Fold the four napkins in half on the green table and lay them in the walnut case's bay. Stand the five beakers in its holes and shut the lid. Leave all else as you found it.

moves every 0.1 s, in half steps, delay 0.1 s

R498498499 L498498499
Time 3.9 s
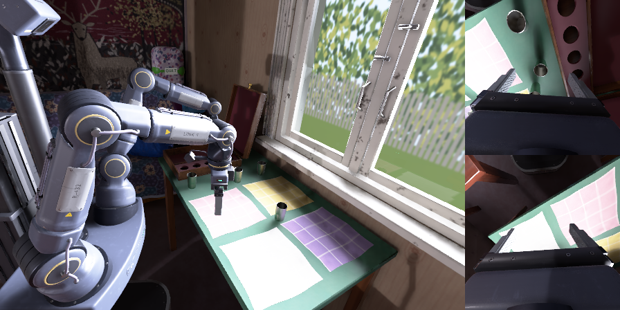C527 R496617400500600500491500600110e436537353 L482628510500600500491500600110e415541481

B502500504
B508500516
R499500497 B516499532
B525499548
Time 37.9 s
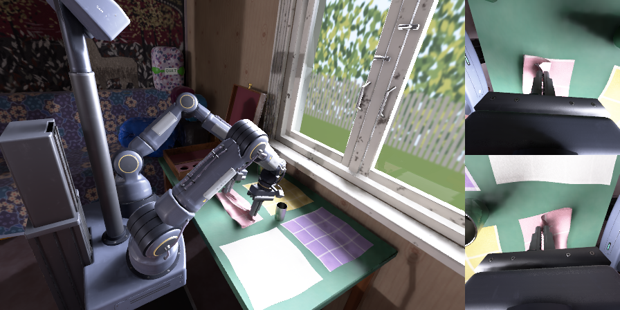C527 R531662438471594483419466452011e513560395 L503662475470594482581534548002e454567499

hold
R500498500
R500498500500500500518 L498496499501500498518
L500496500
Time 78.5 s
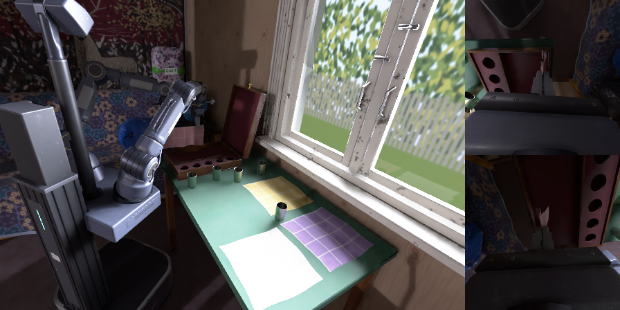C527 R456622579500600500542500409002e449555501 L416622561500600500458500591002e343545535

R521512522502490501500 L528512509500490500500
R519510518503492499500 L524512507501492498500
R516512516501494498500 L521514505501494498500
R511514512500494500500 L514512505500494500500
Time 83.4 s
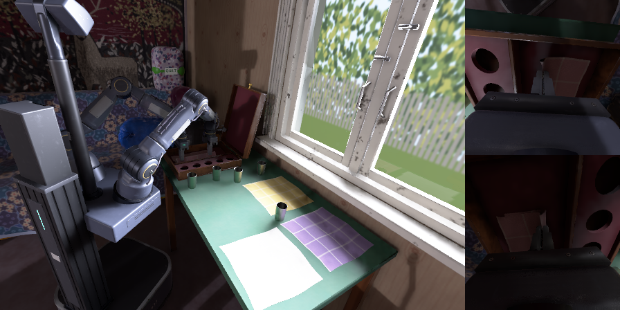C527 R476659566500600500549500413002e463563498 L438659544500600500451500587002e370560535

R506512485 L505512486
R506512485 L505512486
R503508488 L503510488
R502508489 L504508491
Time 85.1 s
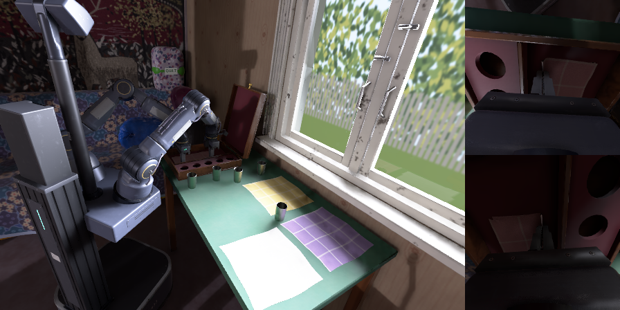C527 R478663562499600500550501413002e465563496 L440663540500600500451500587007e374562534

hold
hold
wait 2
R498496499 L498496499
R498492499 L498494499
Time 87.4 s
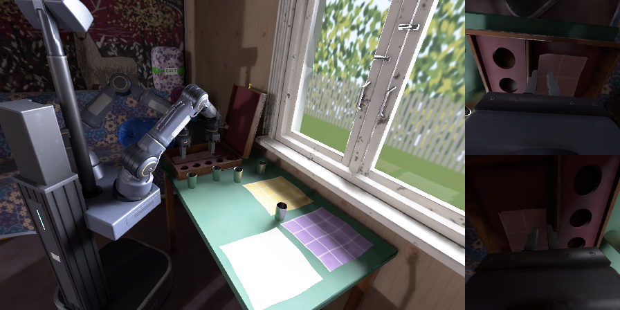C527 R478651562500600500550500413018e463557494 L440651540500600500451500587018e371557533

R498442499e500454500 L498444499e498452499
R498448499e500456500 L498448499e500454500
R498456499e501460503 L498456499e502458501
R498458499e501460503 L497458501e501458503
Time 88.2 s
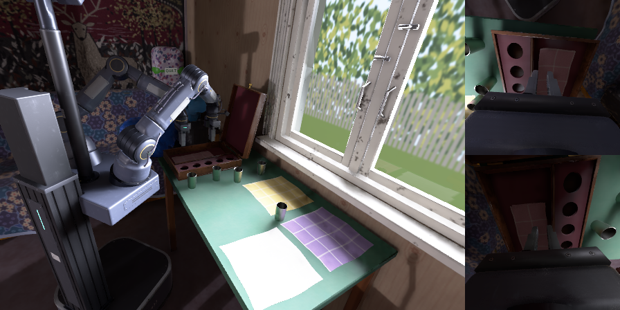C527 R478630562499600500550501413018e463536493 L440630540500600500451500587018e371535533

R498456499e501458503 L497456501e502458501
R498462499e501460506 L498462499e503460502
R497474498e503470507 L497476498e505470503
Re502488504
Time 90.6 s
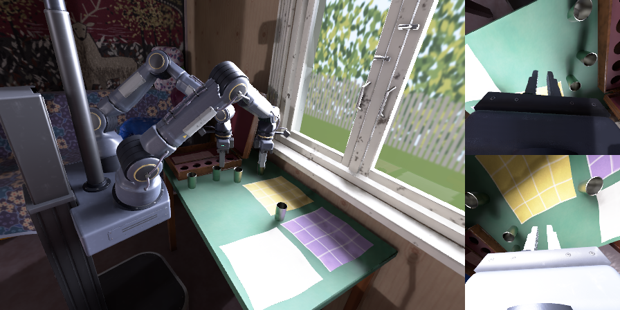C527 R541622475500600500510500400018e499527420 L497623471500600500491500600018e431527494

R508502488500502500500 B515455466
B517447460
B518442456
B518444457
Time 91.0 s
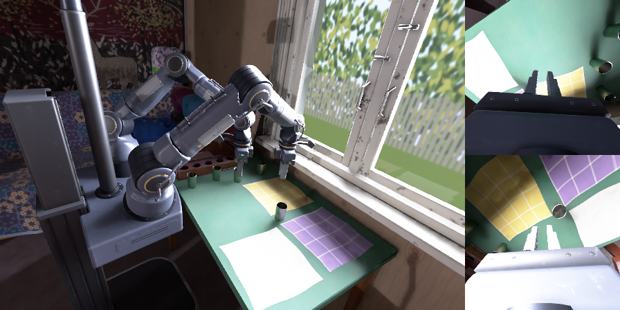C527 R562623450500600500499500400018e513527402 L518623450500600500501500600018e452527481

R497498501 B516452462
B512462470
B508476481
hold
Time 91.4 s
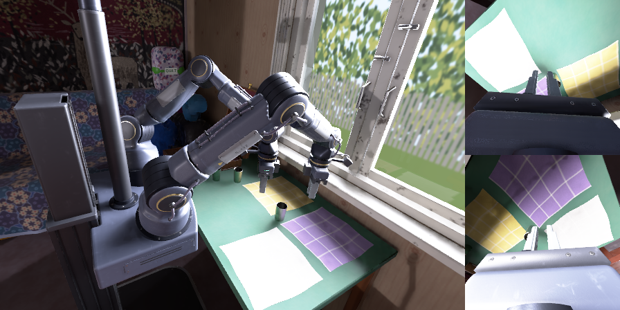C527 R581623422500600500489500401018e527527378 L537623426500600500511500599018e475527463

hold
hold
hold
hold
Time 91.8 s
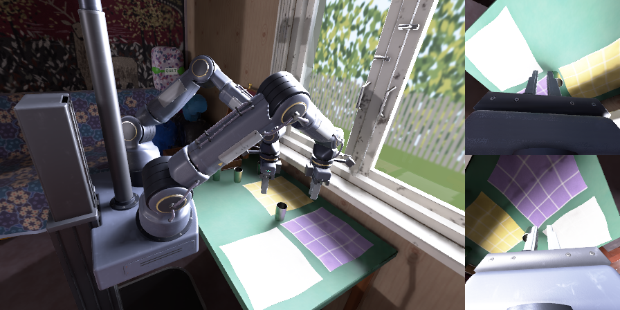C527 R581623421500600500488500401018e529527375 L537623426500600500512500599018e478527462

hold
hold
hold
R498498503500502500500 L498498506500502500500
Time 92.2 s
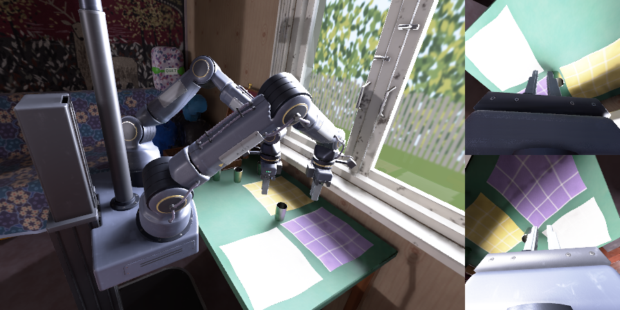C527 R581623421500600500488500401018e529527375 L537623426500600500512500599018e478527461

R498500506500504500503 L498500513500504500503
R498502513500508500500 L499502526500508500500
R496502519500512500504 L500502539500512500504
R496502527500516500500 L501502552500516500500
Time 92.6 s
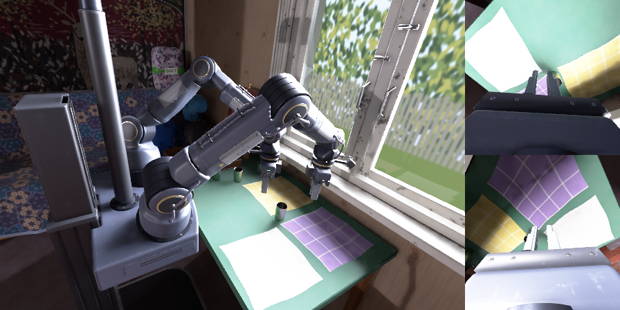C527 R582624423500600500483500401022e529528377 L538623430500600500517500599018e478527464

R497502529498520499503 L503504560500520500507
R495504535498522499500 L503506567500522500500
R494506537500524500503 L504508573500524500503
R493508542501526498500 L508508581498526499500
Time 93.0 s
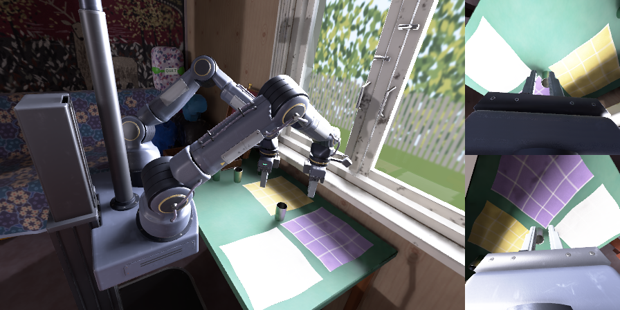C527 R581625430500600500468500405028e530530382 L539625444500600500532500595028e477528473

R493510542500528500503 L508508583498528499503
R494508544500528500500 L512508586501528498500
R491510545500528500504 L513510584501528498504
R491510545500528500500 L515512585500528500500
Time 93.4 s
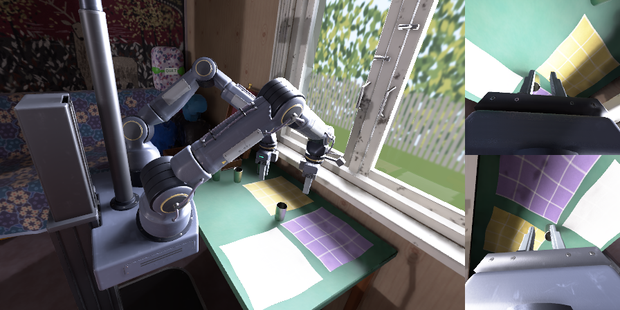C527 R580627439500600500449500414035e530532390 L541627462500600500550500586035e476531484

R491510542500528500503 L514512582500528500503
R491512542501528498500 L516512579500528500500
R491512542501526498500 L518512573500526500500
R492512536500524500500 L516512565500524500500
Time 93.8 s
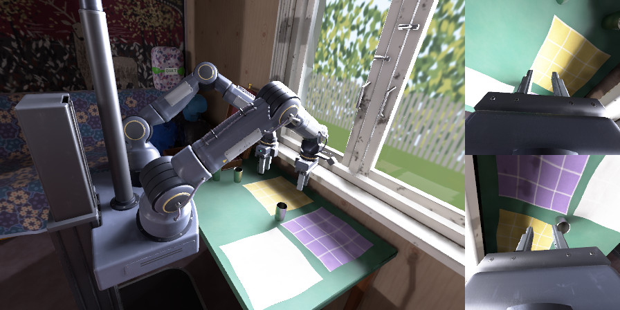C527 R579630447500600500435500424038e530535395 L544630476500600499565501576038e475535490

R495512533500522500505 L517514560501522498505
R494514530500522500500 L516514555501522498500
R494518530500522500500 L518518551501522498500
R495522528500520500500 L521520551500520500500
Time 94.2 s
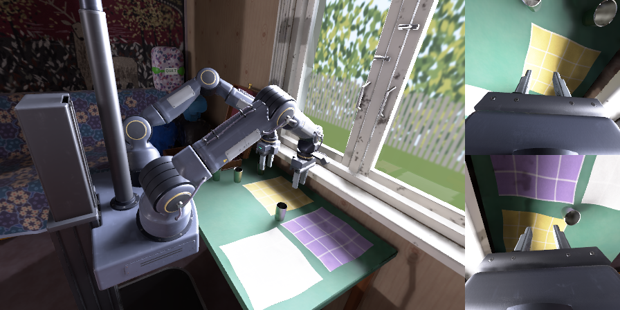C527 R578633454500600500423500436043e530538401 L548633489500600500576500564043e476540496

R495524528500520500504 L522524549500520500504
R495526528501520498500 L522526546500520500500
R496528524501518498500 L519528540501518498500
R498530521500514500500 L516530533501514498500
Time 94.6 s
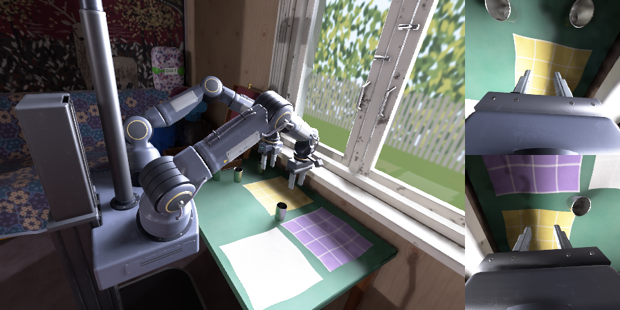C527 R577638460500600500415500447047e530543407 L553638499500600499585500553047e479549499

R500530514500510500500 L511530522500510500500
R499532509 L508532513500506500500
R498536506500504500500 L506536509
R501540506 L504540508501502498500
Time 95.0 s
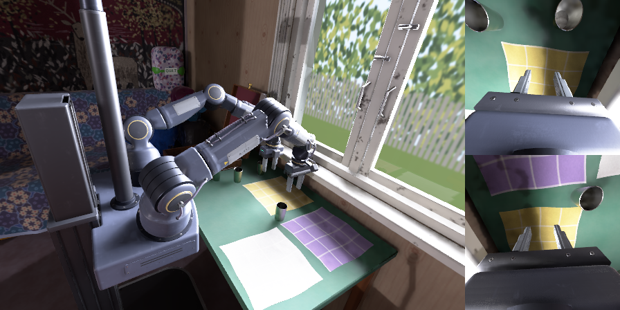C527 R577645463500600500412500453047e530548411 L555645503500600499588500547047e482556500

R502544504 L503544507
R501544503501502498500 L504544505500502500500
R501544503 L504544505
R501540503500502500500 L502540504500502500500
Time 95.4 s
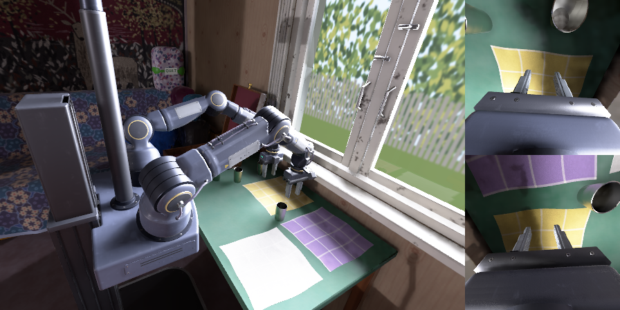C527 R577654464500600500411500454047e532555413 L557654505500600499589500546047e484563500

R500534500 L501534503
R500524500 L500524500
R497516501 L500516500
hold
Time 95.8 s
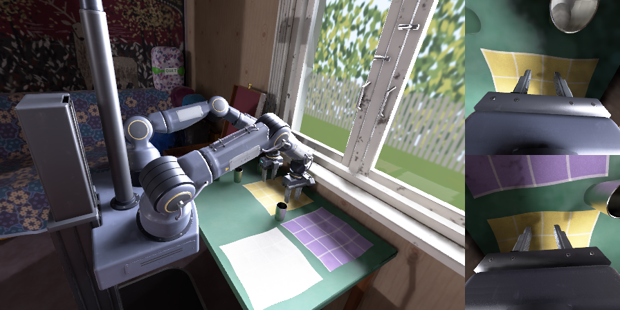C527 R578661464500600500411500455047e533561415 L557661505500600499589500545047e486569499

hold
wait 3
R499498497 L497498498
L498498496
hold
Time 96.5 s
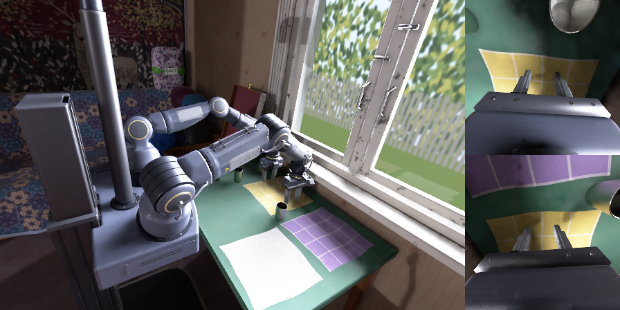C527 R578662465500600500411500455047e533561415 L557662506500600499589500545047e486570499

hold
hold
R497500498 L498500499
R497504498 L498504499
R498508499 L497508498
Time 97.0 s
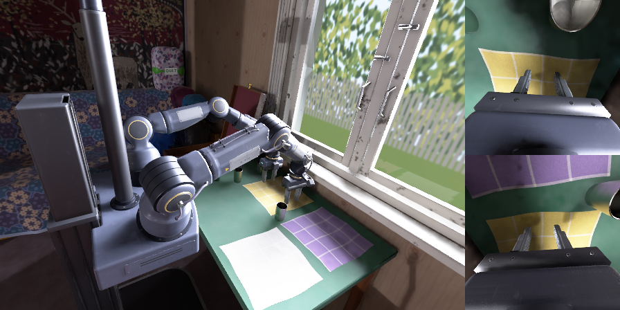C527 R578662464500600500411500455047e533561415 L557662505500600499589500545047e486570499

R499510497 L497510501
R498512499 L497512501
R498512499 L498512499
R498512499 L498510499
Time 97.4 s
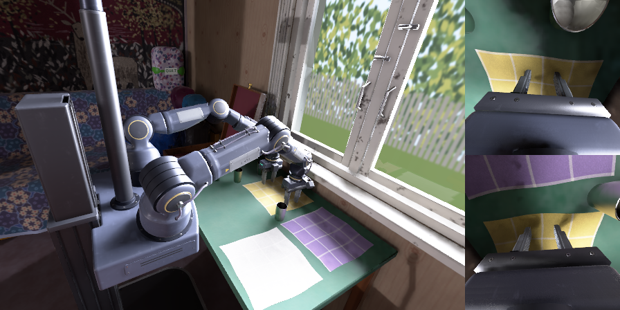C527 R578664464500600500411500455047e533563415 L557665505500600499589500545047e486571499

R499510497 L498510499
R497508498 L498508499
R498506499 L498506499
hold
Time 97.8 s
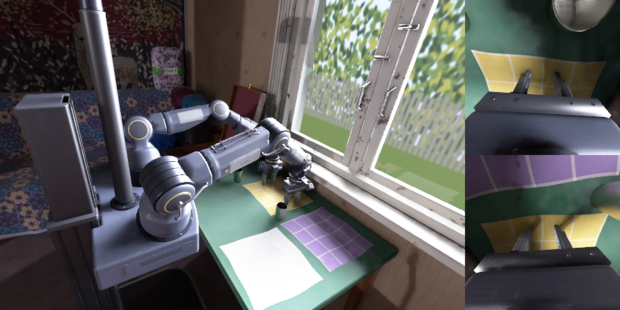C527 R578666464500600500411500455047e533564416 L557666505500600499589500545047e487573499

hold
hold
R497504498500500500495 L497504498500500500496
hold
L497504498500502500495
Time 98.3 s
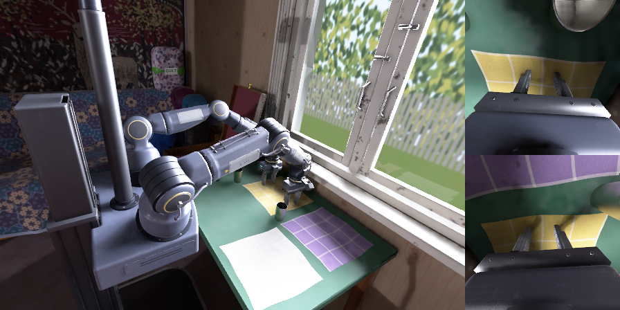C527 R578666464500600500411500455047e533565416 L557666505500600500589500545047e487573499

hold
L498504499500500500500
hold
hold
R498504499500500500495 L497504498500500500495
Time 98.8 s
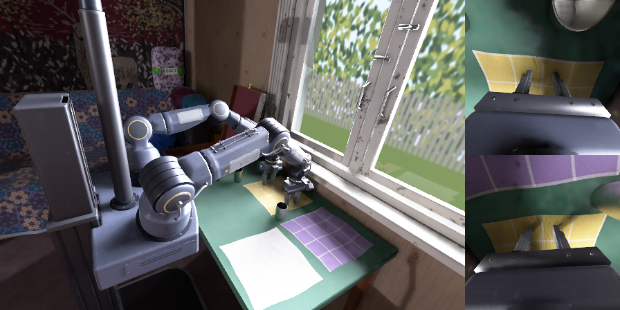C527 R578666464500600500411500455042e533565416 L557666505500600500589500545042e487573499

hold
R498504499500500500494 L497504498500500500495
hold
hold
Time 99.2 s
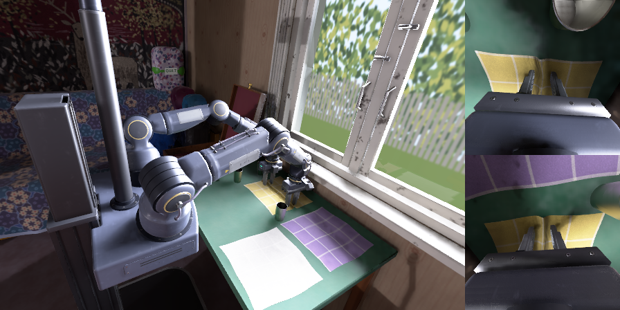C527 R578666464500600500411500455032e533565416 L557666505500600500589500545033e487573499

R497504498500500500495 L498504499500500500494
hold
hold
R497504498500500500495 L497504498500500500495
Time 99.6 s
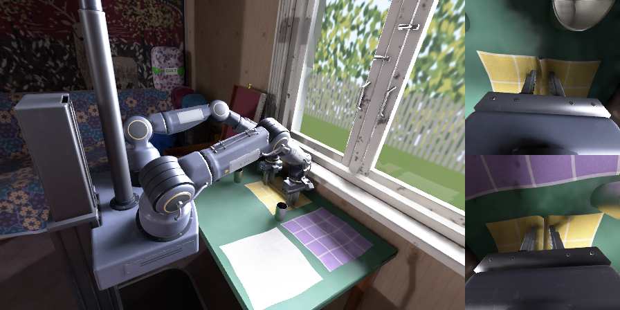C527 R578666464500600500411500455027e533565416 L557666505500600500589500545027e487573498

hold
hold
R498504499500500500495 L497504498500500500495
hold
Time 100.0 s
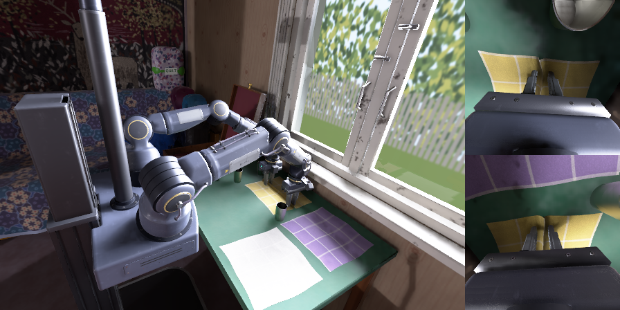C527 R578666464500600500411500455023e533564416 L557666505500600500589500545022e487573498

hold
R498504499500500500494 L498504499500500500495
hold
hold
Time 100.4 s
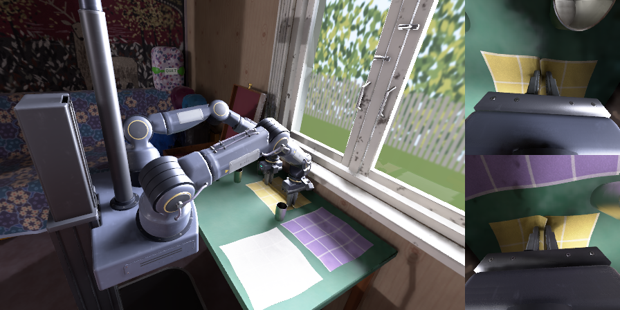C527 R578666464500600500411500455012e533565416 L557666505500600500589500545013e487573498

R497504498500500500494 L497504498500500500494
R497504498500500500494 L497504498500500500494
L498504499500500500495
hold
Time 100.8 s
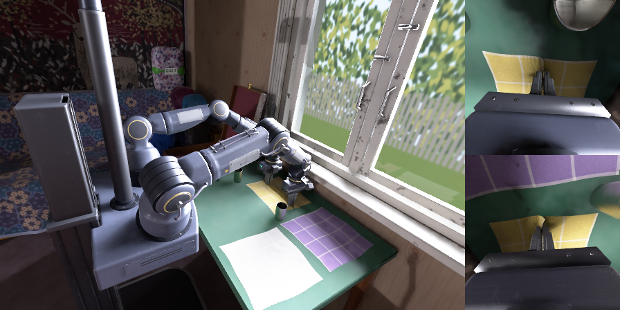C527 R578666464500600500411500455003e533565416 L557666505500600500589500545004e487573498

hold
hold
hold
hold
hold
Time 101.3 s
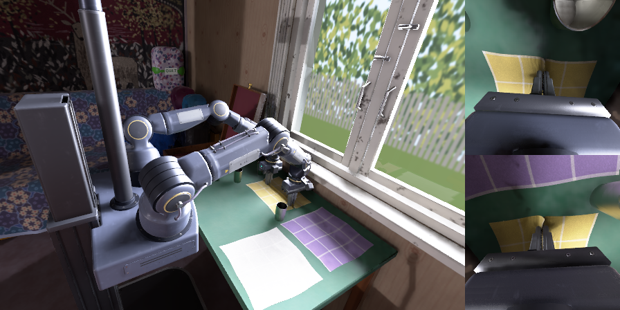C527 R578666464500600500411500455003e533565416 L557666505500600500589500545002e487573498

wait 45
R498500499 L498500499
R498496499 L497498501
R497490501500500500495 L496490499
R497482501 L496482499
R497474501 L497474501
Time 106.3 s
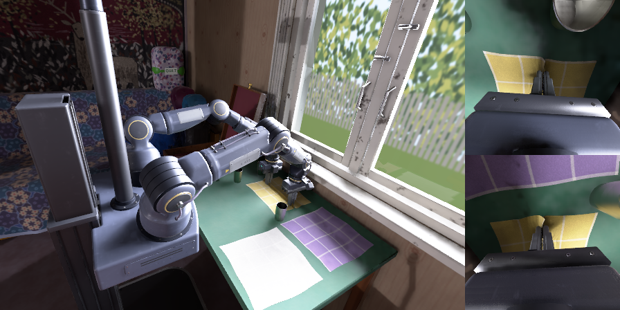C527 R578665464500600500411500455003e533564416 L557665505500600500589500545002e487572499

R497470501 L497472501
R497470501500498500500 L496468499
R497470501 L496470499
R499470502 L497468501500498500500e495492507
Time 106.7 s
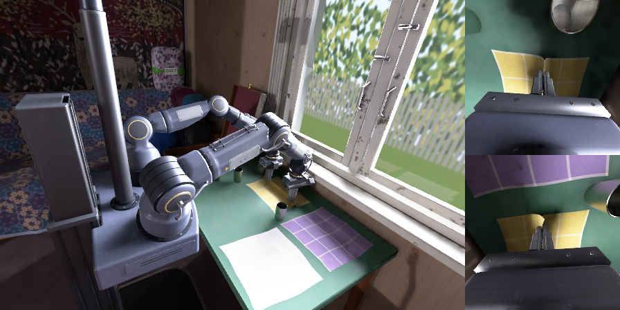C527 R578660465500600500411500454002e533560415 L557660506500600500589500545002e486568499

R499470502 L496472499
R497472501500498500500 L494470501
R496468502 L494470501500498500500
R498466503500498500500 L494466501
